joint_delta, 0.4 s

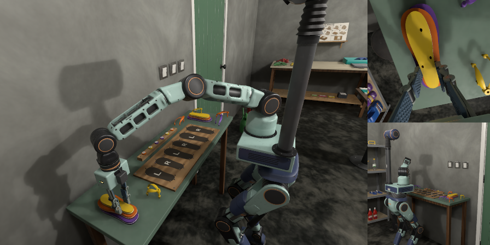R joints -44 67 24 48 -24 69 62, 428 543 41, 0 -1 -100, 2 -100 1, 32. Torso joints 346. Base. Camera -40 858 612, 44 -78 -44, -88 -47 -6

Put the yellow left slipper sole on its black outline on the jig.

R544426529606487481515496 B500500500
